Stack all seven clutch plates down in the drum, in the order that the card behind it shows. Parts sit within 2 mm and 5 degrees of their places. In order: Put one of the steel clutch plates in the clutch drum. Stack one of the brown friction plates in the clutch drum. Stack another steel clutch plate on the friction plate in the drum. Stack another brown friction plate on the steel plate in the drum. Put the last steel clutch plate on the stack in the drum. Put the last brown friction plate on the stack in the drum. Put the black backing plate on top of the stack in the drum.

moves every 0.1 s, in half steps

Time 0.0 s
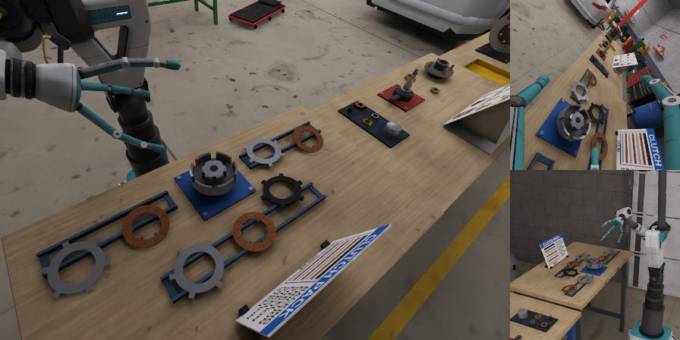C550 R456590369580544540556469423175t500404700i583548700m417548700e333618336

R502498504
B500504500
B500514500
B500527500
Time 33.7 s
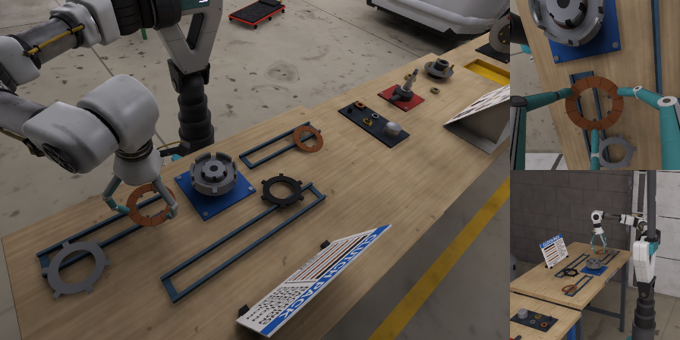C550 R453631337490599512495512401091t500448699i545525699m454527699e379575361

R590456593490484489500
R597480601488484490500
R601490601489484488500
R600498604490484489500
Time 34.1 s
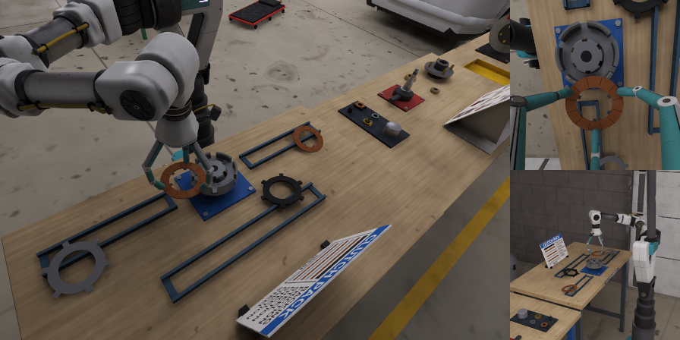C550 R470628352495600504505504400091t500448699i545525699m454527699e386573359

R598504603490486489500
R582516586494488492500
R558528560
R531530534498496496500
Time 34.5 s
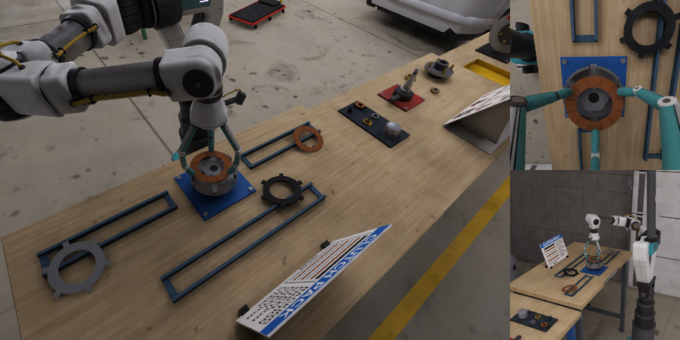C550 R483631365499600500511500401091t500448699i545525699m454527699e397574356

hold
R503508505
hold
hold
hold
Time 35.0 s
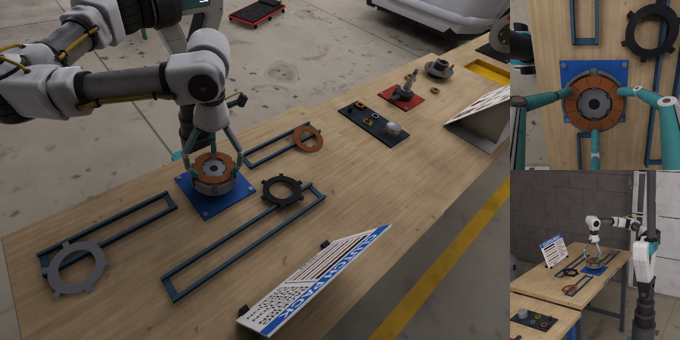C550 R484633366500600500512500401091t500448699i545525699m454527699e397576356

R499500503
R499502503500502500500
R499506503
R499508503
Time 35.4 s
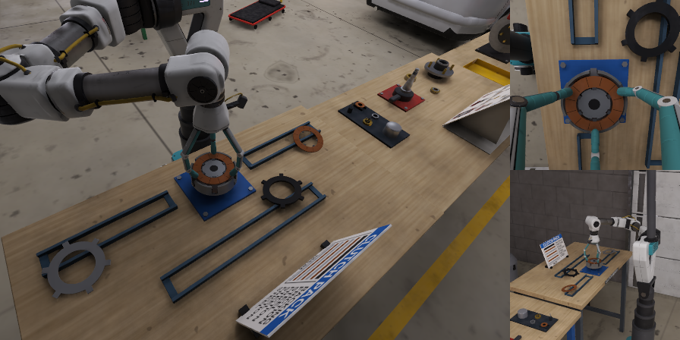C550 R484634366500600500511500401091t500448699i545525699m454527699e397576356

R500512504e492500502
R502514504
R502516504
R501516502
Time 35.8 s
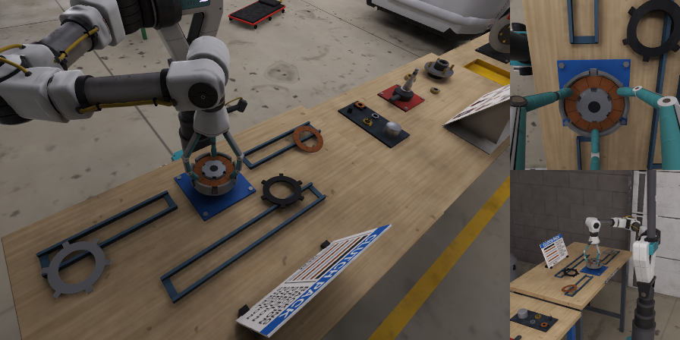C550 R484637366500600500511500401091t500448699i545525699m454527699e397576356

R499514503
R499508503
R502504504
R502500504
hold
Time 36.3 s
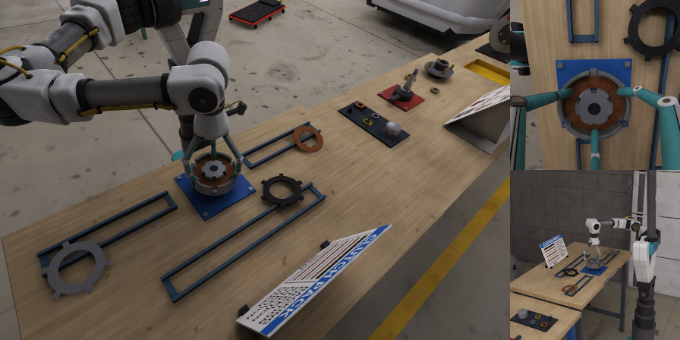C550 R484639366500600500511500401091t500448699i545525699m454527699e397577356

hold
Rt500517498i475486496m526485496
R501496502t500508500i487493499m514492499
Rt500498500i500501500m501499500
Rt500494500i505504500m496502500
Rt500493500i506504500m495502500
Rt500494501i506504500
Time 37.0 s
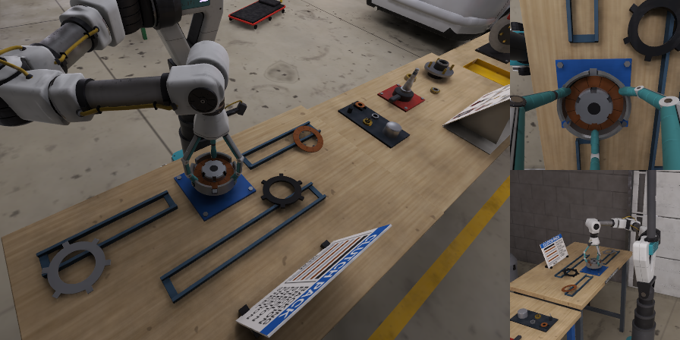C550 R484639366500600500511500401100t500443699i549528699m451528699e397577356

Rt500497501i502501500m499501500
Ri499500500
R500478504t500501500i497499500m503499500
R500444504t500510500i487493500m513493500
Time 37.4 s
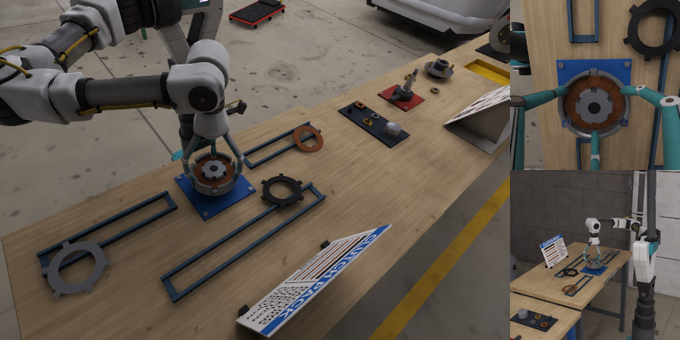C550 R484637366500600500511500401101t500442700i549528699m452528699e397577356

R490418494500502500500t500508500i490495500m510494500
R468412474501504502500t500498500i501501501m498501501
R445430450501506502500t500486499i515509500m484509500
R423456429504510503500t500484500i517510500m482510500
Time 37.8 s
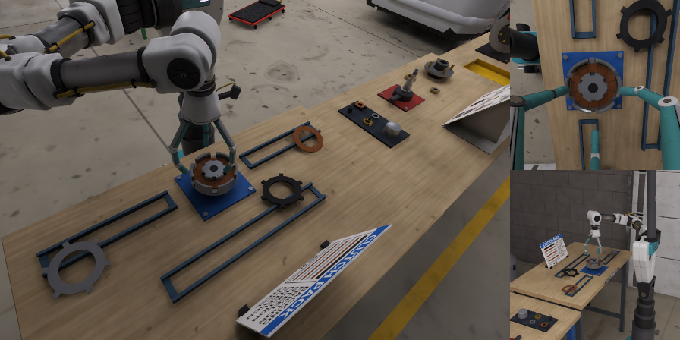C550 R478624360500600500509500400108t500438699i551530700m449530700e394572357

R409480419505512504500
R403492413505516504500
R403498413503516505500
R403498413503518505500e439494525
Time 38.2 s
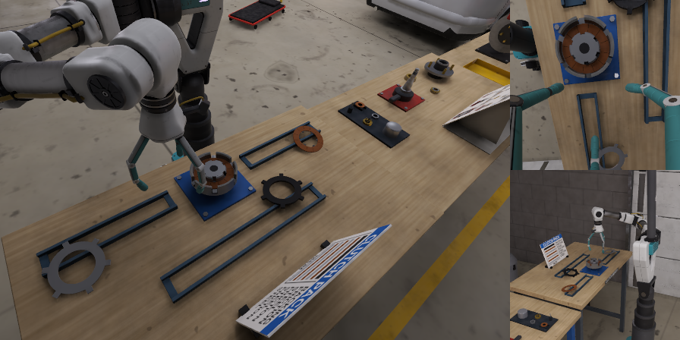C550 R462623345498600504500504400124t500431700i559534700m441534700e381572361

R403500413504518507500
R404502410504520507500
R404506410504520507500
R405510412504520507500
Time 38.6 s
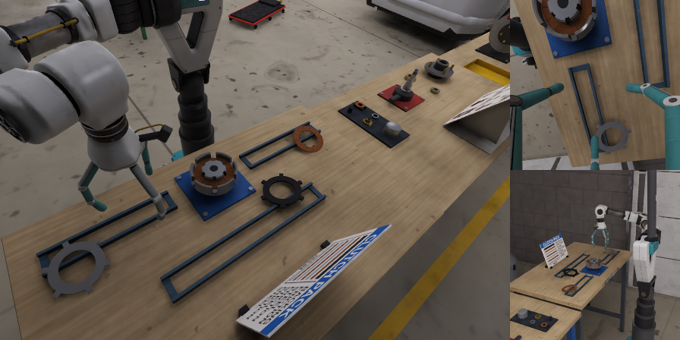C550 R445624330495600507488506401124t500431700i559534700m441534700e373571364

R404514414504520507500
R404520414504520507500
R406528413503518505500
R410538416503518505500
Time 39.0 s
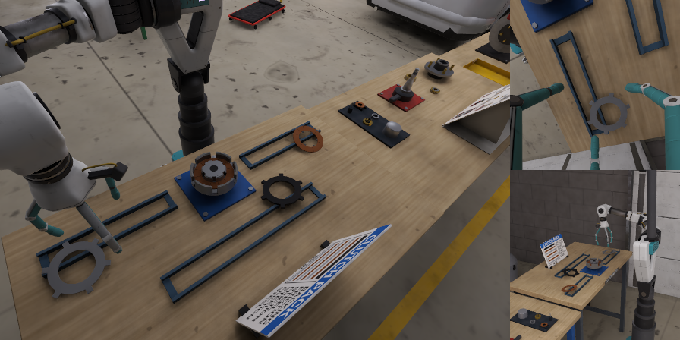C550 R429628315492599511477509403124t500431700i559534700m441534700e369572366

R416554424503516505500
R426572435501514506500
R446578451500512504500
R467570472
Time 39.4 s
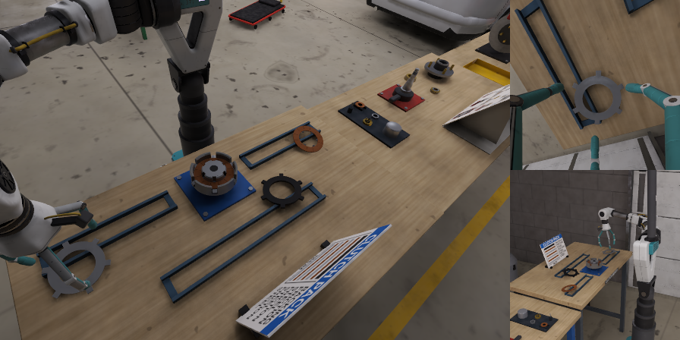C550 R417640304491599514468510406124t500431700i559534700m441534700e370575366

R486550489499504503500
R496526500
hold
R502500504
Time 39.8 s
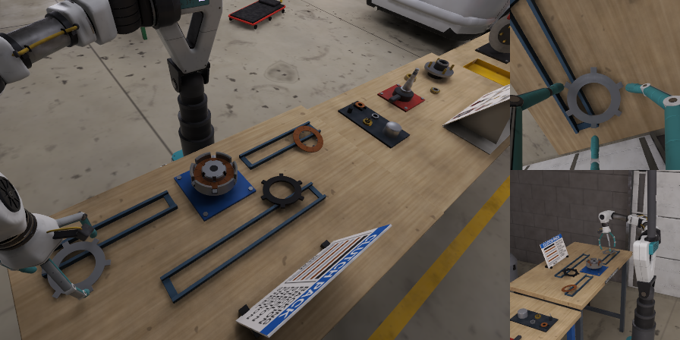C550 R415645303490599514467510406124t500431700i559534700m441534700e370577366

hold
hold
R502510508
R502524513
R500530513
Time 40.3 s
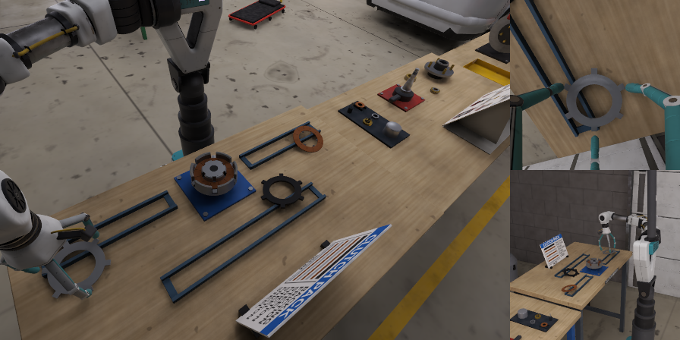C550 R416648304490599514467510406124t500431700i559534700m441534700e369577366

R501526511
R501514506
hold
Ri499499500m502499500
R499502503500500500500t500507500i491494500m510494500
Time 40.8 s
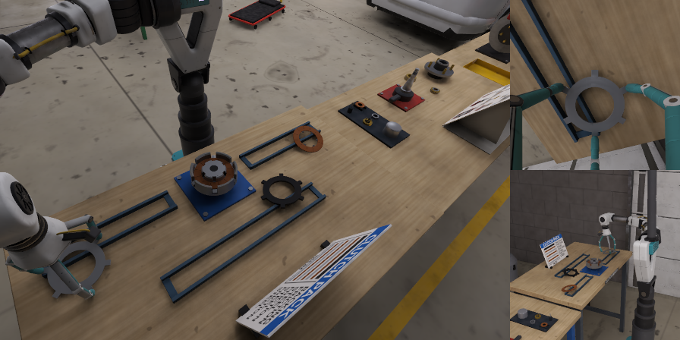C550 R416650304490599513467509406124t500431700i558534700m441534700e369578366

Rm510494501
Rt500508500i490494501m510494501
Rt500508500i490494500m512493500
Rt500507500i488494500m513493500
Rt500508500i487493500m515492500
Rt500509500i485492500m517491500
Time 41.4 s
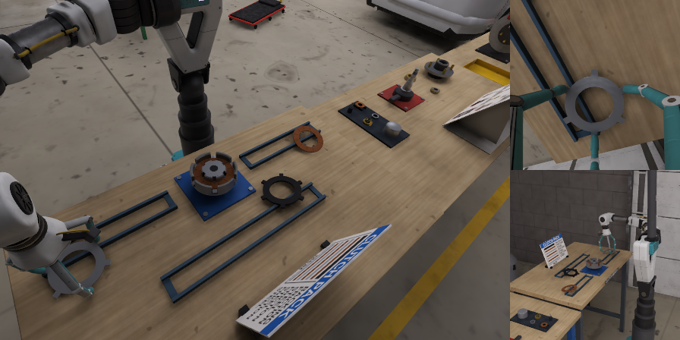C550 R416650304490599513468509406114t500437700i554531699m443532699e369578366

Rt500511500i484491500m518490500
Rt500512500i482490500m520489500
R500490504500500500500t500513500i481489500m521488500
R501470506t500514500i479488499m523487500
R513442516499496498500t500516500i477487499m525486499
R532412535498492496500t500517500i475486499m526485499e496474500
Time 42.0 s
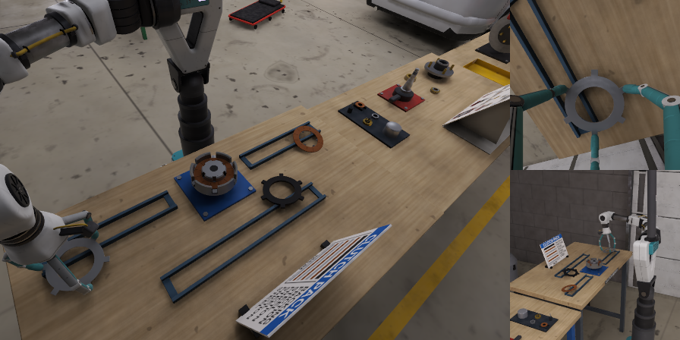C550 R417645305491599512469509405114t500437699i554531700m444532699e368577367

R556406557496488497500t500518500i474485499m528484499e497470499
R577416575496484497500t500520499i472485498m529483498
R592434588495482496500
R599452593497482495500
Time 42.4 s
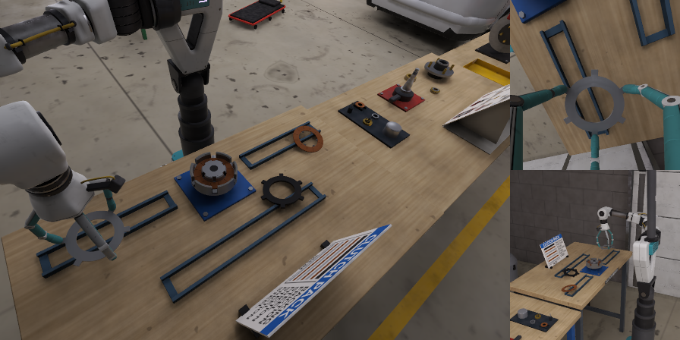C550 R430632317492599509478507403114t500438699i554531700m444533699e367573367

R602464598497480495500
R603474600497478495500
R603482600496478493500
R603486600496478493500
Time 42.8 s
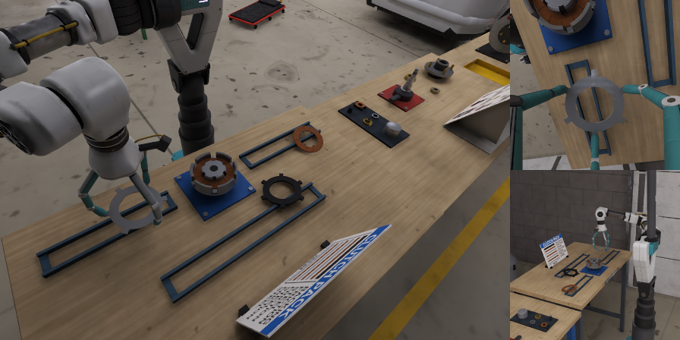C550 R447628333494600505490505401114t500438699i554531700m444533699e371573365

R605490599496478493500
R606494601496478493500
R606496601496480493500e558498477
R604496602496482493500
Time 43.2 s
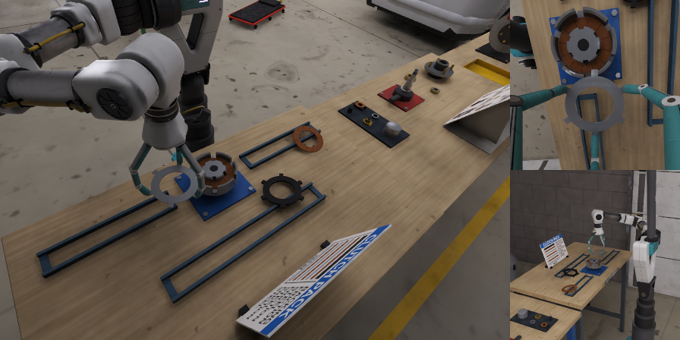C550 R466628349497600502503502400114t500438699i554531700m444533699e380573361

R602500598497482495500
R601506596497484495500
R584516580498488496500
R558528556498492496500
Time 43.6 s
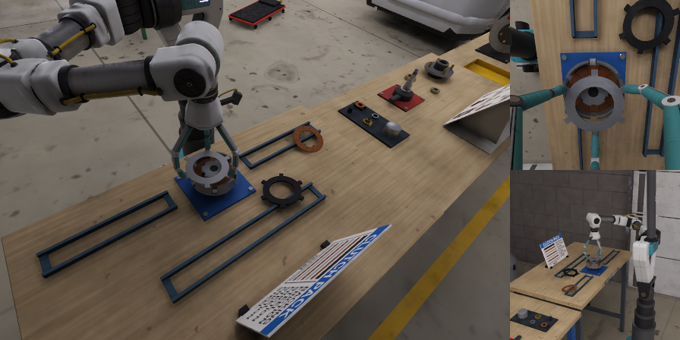C550 R482630364499600500512500401114t500438699i554531700m444533699e394574356

R529528530
hold
hold
R499500503
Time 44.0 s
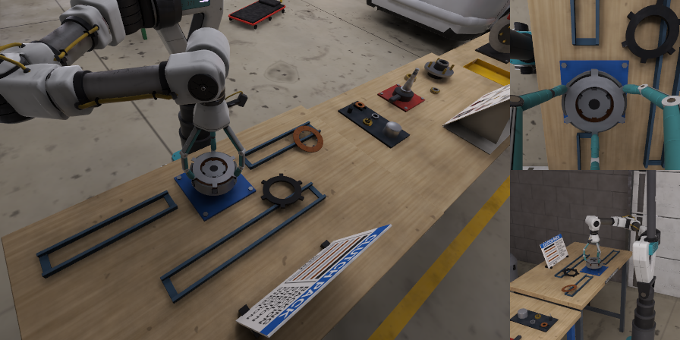C550 R484633366500600500513500401114t500438699i554531700m444533699e397575356

hold
hold
R502500504
R502502504
R500506504
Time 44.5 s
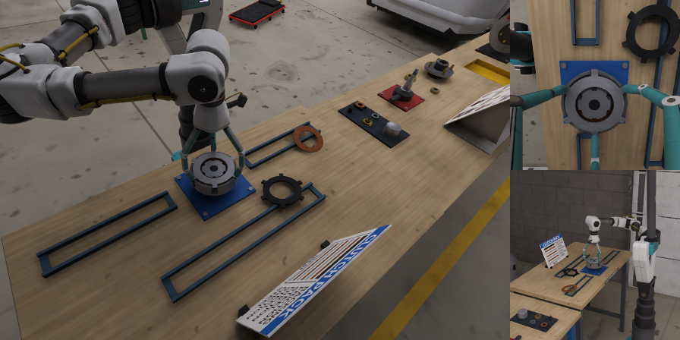C550 R484634366500600500513500401114t500438699i554531700m444533699e397576356

R499508503
R499514503
R501520502
R502518504
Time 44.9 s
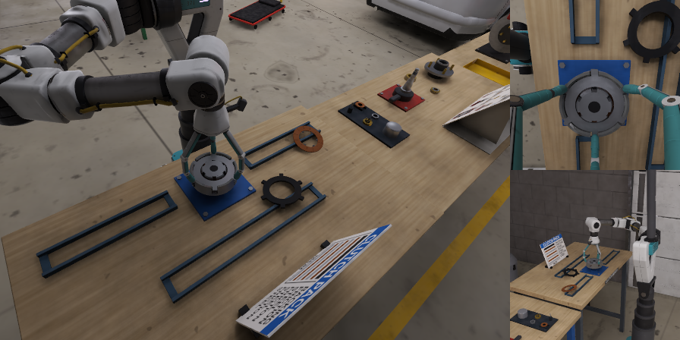C550 R484637366500600500513500401114t500438699i554531700m444533699e397577356

R500512504
hold
hold
R501498502
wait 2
